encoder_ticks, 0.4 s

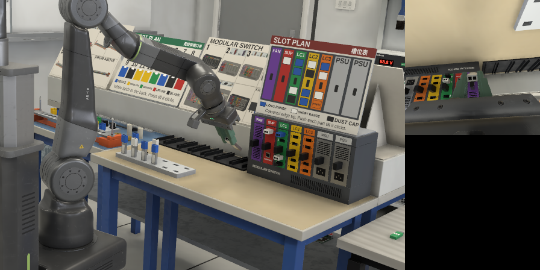R joints 32 11 97 19 39 -31, 458 -265 136, 58 -12 -81, 20 98 0, 18. Torso joints 286. Base. Camera -1108 -1046 574, 85 47 -24, 50 -86 7
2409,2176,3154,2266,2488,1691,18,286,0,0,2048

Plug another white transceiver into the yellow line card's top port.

2599,2211,3129,2657,2459,1239,0,286,0,0,2048
